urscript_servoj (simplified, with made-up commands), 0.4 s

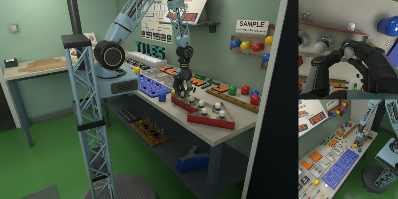R joints -3 35 1 130 -2 15 -99, 541 40 77, 0 1 -100, -27 96 1, 26, tips 0 -22 175, 30 11 174, 0 27 178, -30 11 174. Torso joints 700. Camera -162 -1074 630, 34 84 -42, 92 -39 -4
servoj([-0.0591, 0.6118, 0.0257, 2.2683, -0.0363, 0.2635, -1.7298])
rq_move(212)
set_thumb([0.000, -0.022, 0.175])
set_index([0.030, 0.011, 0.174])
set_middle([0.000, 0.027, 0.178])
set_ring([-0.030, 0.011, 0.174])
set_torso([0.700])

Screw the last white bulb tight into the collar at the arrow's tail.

servoj([-0.2324, 0.6127, -0.1606, 2.2730, 0.3373, 0.2725, -1.1751])
rq_move(237)
set_thumb([0.000, -0.002, 0.167])
set_index([0.030, 0.009, 0.174])
set_middle([0.000, 0.007, 0.173])
set_ring([-0.030, 0.010, 0.174])
